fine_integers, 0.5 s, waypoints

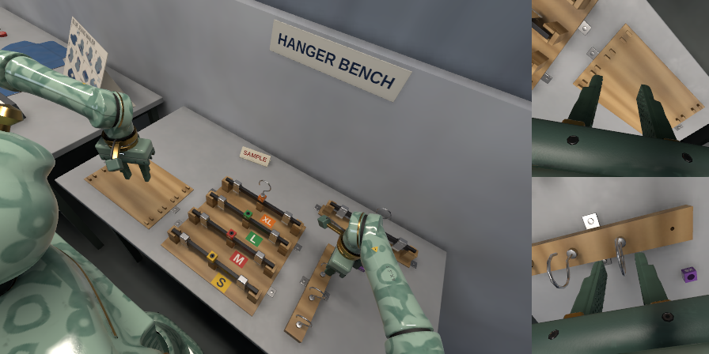R 520 -361 106, 0 0 -100, 100 -2 0, 33. L 373 201 210, 0 0 -100, -50 87 0, 40. Base. Camera 168 -259 751, 60 26 -76, 53 -83 14
52037,-36137,10639,22385,22025,30,3312,37332,20089,21031,8137,-30301,15,4021,0,0,0

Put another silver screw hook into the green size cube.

52096,-36147,4961,22420,21994,12,3312,37372,20097,21010,8105,-30314,8,4021,22,-2,1
